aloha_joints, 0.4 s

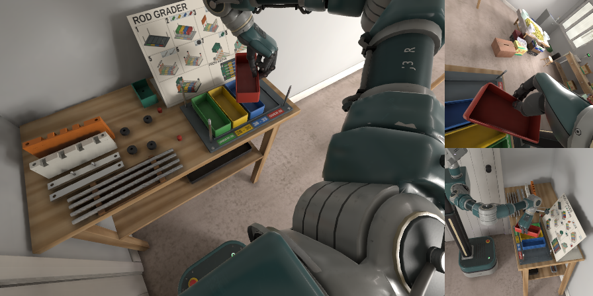R joints 118 55 -127 89 -85 113 -27, 472 -389 182, -8 6 -100, -62 -78 0, 0, tips 15 40 125, 24 52 126, 7 54 125, -10 43 56, -22 42 51. Torso joints 637. Base. Head -32 59. Camera 111 -41 563, 44 -27 -86, -53 -85 0
[2.057, 0.958, -2.211, 1.560, -1.485, 1.975, -0.468, 0.00, 0.015, 0.040, 0.125, 0.024, 0.052, 0.126, 0.007, 0.054, 0.125, -0.010, 0.043, 0.056, -0.022, 0.042, 0.051, 0.637, 0.000, 0.000, 0.000, -0.559, 1.022]

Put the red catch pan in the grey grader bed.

[2.045, 0.999, -2.264, 1.425, -1.727, 1.812, -0.945, 0.00, 0.018, 0.058, 0.118, 0.021, 0.043, 0.122, 0.006, 0.047, 0.121, -0.010, 0.043, 0.056, -0.022, 0.042, 0.051, 0.638, 0.000, 0.000, 0.001, -0.559, 1.022]
